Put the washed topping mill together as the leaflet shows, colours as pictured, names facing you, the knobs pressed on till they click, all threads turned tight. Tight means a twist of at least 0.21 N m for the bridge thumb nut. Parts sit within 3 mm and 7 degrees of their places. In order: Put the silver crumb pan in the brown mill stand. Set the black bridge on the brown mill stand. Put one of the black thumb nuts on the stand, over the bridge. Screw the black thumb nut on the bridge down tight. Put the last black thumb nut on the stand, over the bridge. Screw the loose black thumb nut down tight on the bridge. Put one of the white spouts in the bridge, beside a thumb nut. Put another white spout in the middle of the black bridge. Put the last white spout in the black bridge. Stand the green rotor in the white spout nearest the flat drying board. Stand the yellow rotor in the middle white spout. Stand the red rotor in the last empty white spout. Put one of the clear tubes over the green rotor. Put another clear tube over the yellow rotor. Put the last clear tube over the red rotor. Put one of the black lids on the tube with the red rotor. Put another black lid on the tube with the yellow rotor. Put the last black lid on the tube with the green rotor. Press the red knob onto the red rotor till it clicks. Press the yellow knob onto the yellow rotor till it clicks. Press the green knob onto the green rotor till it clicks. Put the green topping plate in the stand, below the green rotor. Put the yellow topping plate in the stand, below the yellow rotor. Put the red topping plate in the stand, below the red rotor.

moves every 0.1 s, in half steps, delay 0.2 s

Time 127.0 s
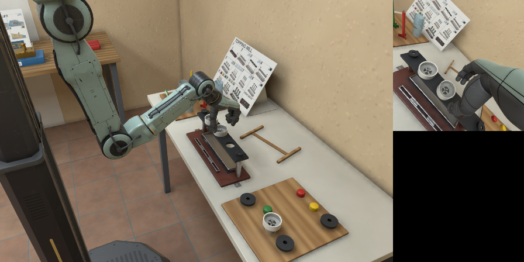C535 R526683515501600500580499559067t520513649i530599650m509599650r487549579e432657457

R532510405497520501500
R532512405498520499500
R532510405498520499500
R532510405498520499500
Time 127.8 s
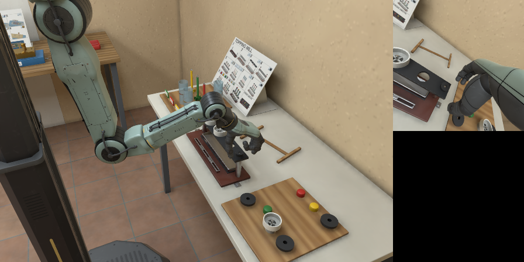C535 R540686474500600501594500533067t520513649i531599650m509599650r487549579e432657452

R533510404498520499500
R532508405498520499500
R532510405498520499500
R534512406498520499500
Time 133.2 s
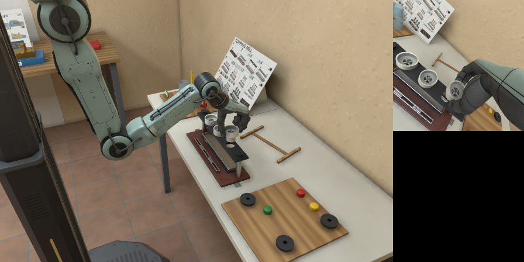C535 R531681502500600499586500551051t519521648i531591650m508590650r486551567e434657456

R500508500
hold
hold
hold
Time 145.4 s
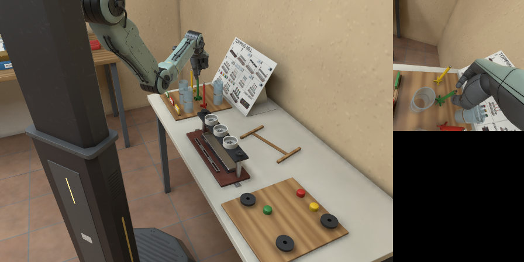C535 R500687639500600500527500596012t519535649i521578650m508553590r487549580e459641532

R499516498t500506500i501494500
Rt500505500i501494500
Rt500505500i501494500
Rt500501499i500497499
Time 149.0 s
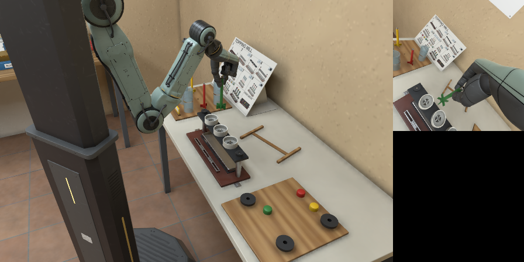C535 R525646534500600502575499567000t519543648i522568650m508553576r487551568e455655490

R525506397498516501500
R525516401498516501500
R522528411498514501500
R516544437497510499500
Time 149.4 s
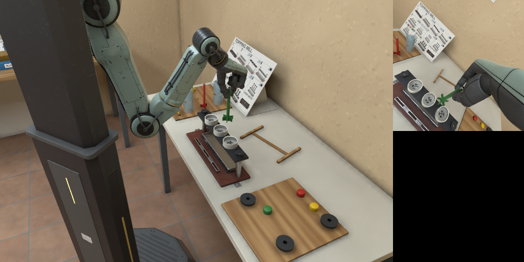C535 R529647515500600501581499559000t519543648i522568650m508553576r487551568e454656484

R507556465497506499500
R503550486
R501536497
R500520500
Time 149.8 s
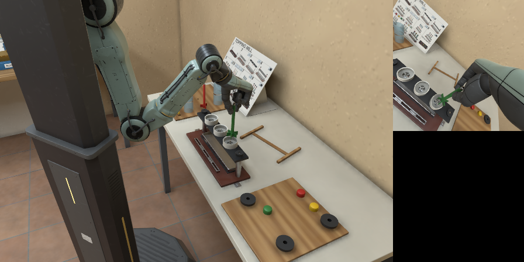C535 R533657500500600501585500552000t519543648i522568650m508553576r487551568e447657481

hold
hold
hold
R500500500
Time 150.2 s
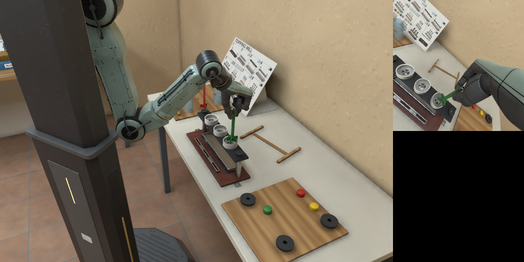C535 R533661500500600500585500552000t519543648i522568650m508553576r487551568e443657481

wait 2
R498500501
R496502506
R493502509
R493502509t503513496i502488496m500501500r500501499
R494504507
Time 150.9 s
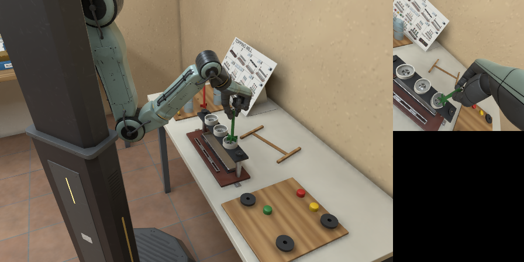C535 R532661501500600500586500552000t519543648i522568650m508553576r487551568e442658481

R497508503
R500510500
R500510500
R500510500
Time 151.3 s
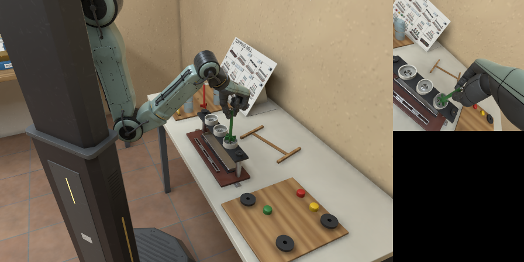C535 R531662502500600500586500552000t520543648i522569650m509554576r487552567e440658481

R500510500
R500510500
R500508500
R500508500
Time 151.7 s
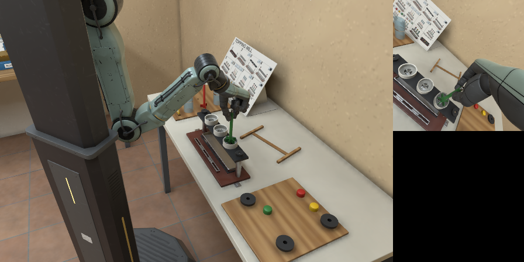C535 R531664502500600500585500552000t520543648i522569650m509554576r487552567e439658481

R500510500
R500510500
hold
hold
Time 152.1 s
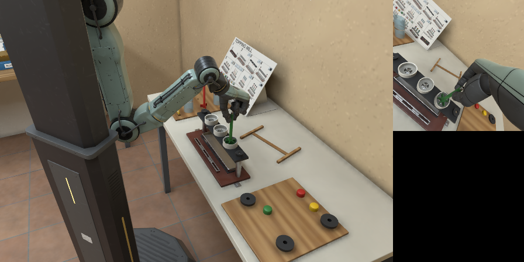C535 R531666502500600500585500552000t520543648i522569650m509554576r487552567e437658481

R500500500
hold
hold
hold
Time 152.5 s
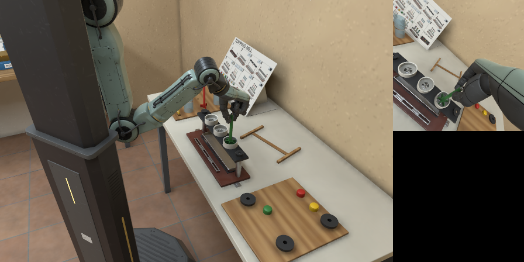C535 R531667502500600500586500552000t520543648i522569650m509554576r487552567e437658481

hold
hold
Rt501507498i501493498
Rt500501500i500499500
Rt500499500i500501500
hold
Rt500499500i500501500
hold
Rt500497500i499503500
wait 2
Ri500501500m500498504r500498505
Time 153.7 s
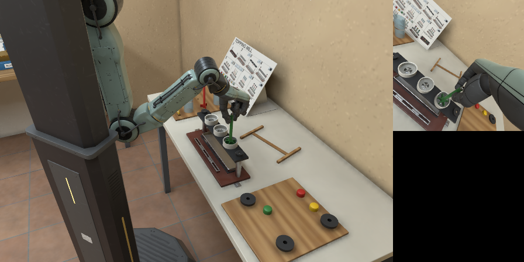C535 R531667502500600500586500552003t519540649i521571650m509554576r487552567e437658481

Rm500499504r500498506
Rm499499509r500500508
Rm500500505r500499507
Rm500500503r500499506
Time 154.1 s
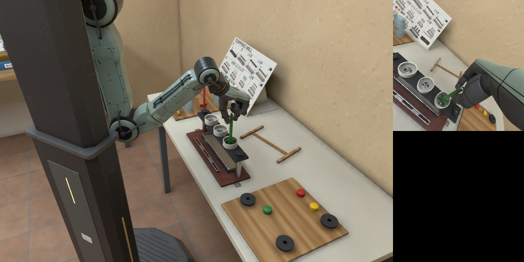C535 R531667502500600500586500552006t519538649i521573650m509553579r487550571e437658481

Rm500500503r500498504
R498490501t500497500i500503500
R499470503t500496500i499504500
R497452514m500500503
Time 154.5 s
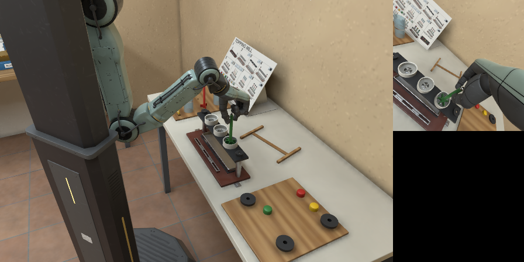C535 R531667502500600500586500552006t519538649i521573650m508553584r487549579e437658481

R493442535500496500500
R486450560500492500500m500500502
R480468584501488502500
R475486599501486502500
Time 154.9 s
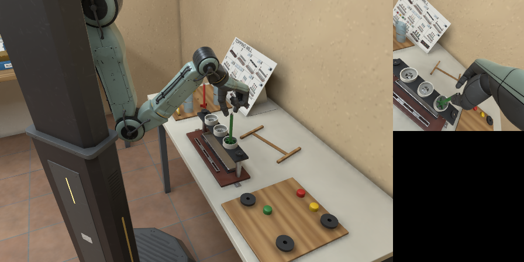C535 R530657506501600500585499553011t519535649i520577650m508552588r487548579e443657481

R473500604500484500500
R473508604500484500500
R473510604503486501500
R475510603503486501500
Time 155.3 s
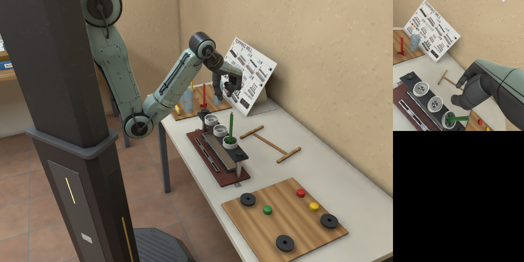C535 R525653526500600499579500561012t519535649i520577650m508552589r487548579e447657485

R475512603502486499500
R473512604502486499500
R473512604503486501500
R475510603503484501500
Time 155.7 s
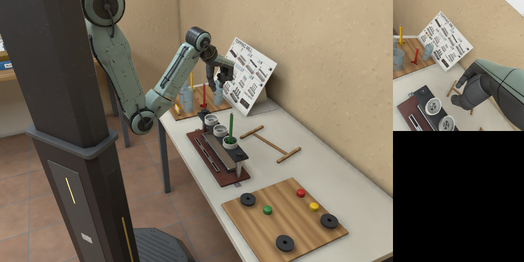C535 R520655546500600499573501568012t519535649i520577650m508552589r487548579e448656490

R475510603502484499500
R475512603502486499500
R475512603503486501500
R475512603503486501500
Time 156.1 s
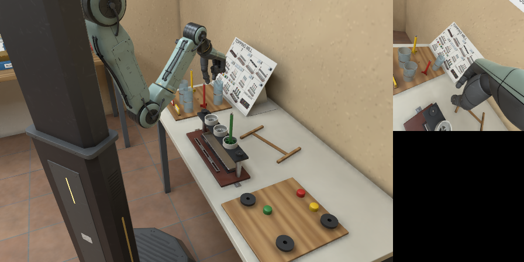C535 R514658571500600499564501577012t519535649i520577650m508552589r487548579e451655499

R475512603504486498500
R475512603504486498500
R475510603502486499500
R475510603503486501500
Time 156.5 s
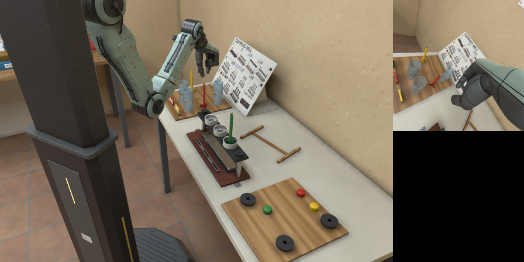C535 R508660594500600499556501583012t519535649i520577650m508552589r487548579e454652509

R475512603503484501500
R475512603502484499500
R475510603502486499500
R475510603504486498500
